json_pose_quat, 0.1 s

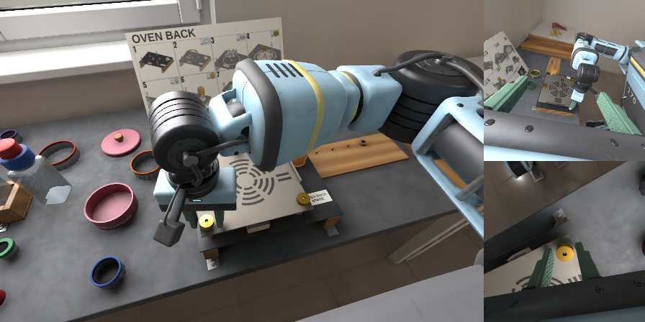R 400 -7 907, -1 -1 -100, 23 97 -1, 35. L 499 209 1220, 0 -95 -33, -100 0 0, 110. Base. Head -14 49. Camera 197 -19 1288, 64 -16 -75, -25 -97 0
{"right": {"position": [0.400, -0.007, 0.907], "rotation": [0.002, -0.118, -0.993, 0.006], "gripper": 0.035}, "left": {"position": [0.499, 0.209, 1.220], "rotation": [0.410, 0.575, -0.576, 0.411], "gripper": 0.110}, "base": [0.000, 0.000, 0.000], "head": [-0.251, 0.850]}

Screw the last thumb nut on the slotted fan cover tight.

{"right": {"position": [0.399, -0.007, 0.908], "rotation": [0.004, 0.116, -0.993, 0.006]}}
